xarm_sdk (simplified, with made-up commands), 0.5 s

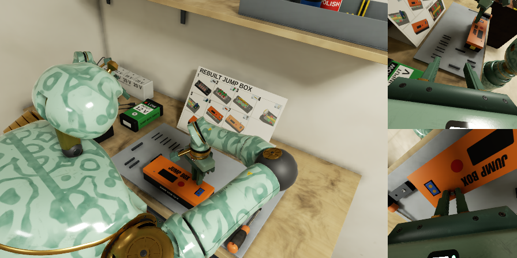R 451 -23 81, 0 0 -100, 19 98 0, 16. L 454 401 201, 25 -77 -58, -95 -30 0, 54. Base. Camera -56 -440 804, 59 52 -61, 69 -72 5
right.set_servo_cartesian([450.6, -23.2, 80.9, 179.9, 0.0, 168.9])
right.set_gripper_position(122)
left.set_servo_cartesian([453.8, 401.2, 201.3, -179.9, -54.3, -72.4])
left.set_gripper_position(420)
base.move(0.0, 0.0, 0.0)

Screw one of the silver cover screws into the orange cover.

right.set_servo_cartesian([450.8, -24.1, 81.4, 180.2, -0.3, 217.3])
right.set_gripper_position(0)
left.set_servo_cartesian([453.9, 401.0, 201.3, -179.9, -54.3, -72.4])
base.move(0.1, 0.0, 0.0)
